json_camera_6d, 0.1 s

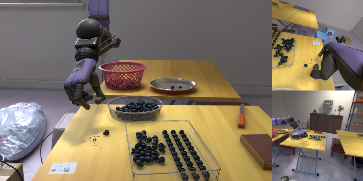R -112 47 817, 31 94 10, -47 25 -85, 15, tips 17 24 104, 17 72 106, 6 37 87, -9 31 78, -19 32 70. Camera 892, -1 -96 -28
{"arm": {"position": [-0.112, 0.047, 0.817], "rotation": [0.825, -0.216, -0.522, -0.470, 0.249, -0.847], "gripper": 0.015, "thumb": [0.017, 0.024, 0.104], "index": [0.017, 0.072, 0.106], "middle": [0.006, 0.037, 0.087], "ring": [-0.009, 0.031, 0.078], "little": [-0.019, 0.032, 0.070]}}

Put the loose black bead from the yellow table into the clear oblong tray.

{"arm": {"position": [-0.111, 0.054, 0.819], "rotation": [0.826, -0.216, -0.521, -0.470, 0.249, -0.847], "gripper": 0.015, "thumb": [0.017, 0.024, 0.104], "index": [0.016, 0.072, 0.105], "middle": [0.006, 0.036, 0.087], "ring": [-0.009, 0.031, 0.078], "little": [-0.018, 0.032, 0.070]}}
